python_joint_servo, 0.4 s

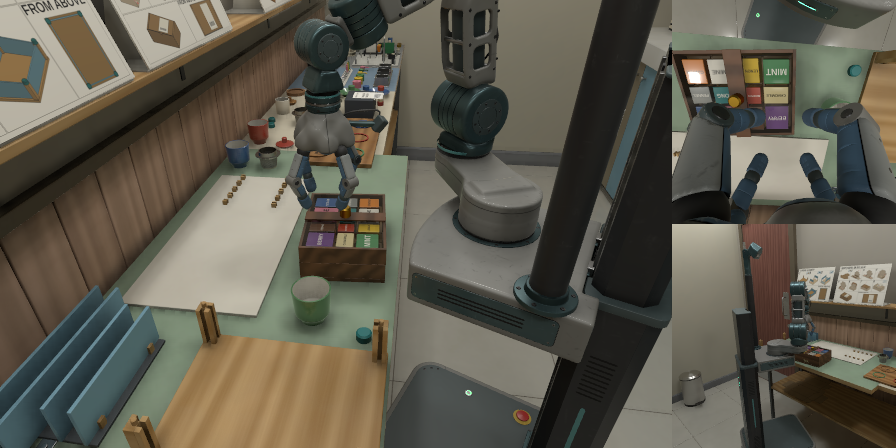R joints 46 -103 1 118 0 60 -15, 344 143 195, 0 1 -100, 30 95 1, 69, tips 0 -44 157, 44 0 157, 0 44 158, -44 0 158. Torso joints 592. Base. Camera -86 760 600, 47 -70 -54, -84 -54 -2
arm.servo_j([0.807, -1.803, 0.022, 2.060, -0.005, 1.047, -0.266])
arm.gripper.move(0.069)
arm.move_thumb(0.000, -0.044, 0.157)
arm.move_index(0.044, 0.000, 0.157)
arm.move_middle(0.000, 0.044, 0.158)
arm.move_ring(-0.044, 0.000, 0.158)
torso.move(0.592)
base.move(0.000, 0.000, 0.000)

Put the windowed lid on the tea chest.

arm.servo_j([0.631, -1.785, 0.098, 1.891, -0.008, 1.139, -0.106])
arm.move_index(0.044, 0.000, 0.158)
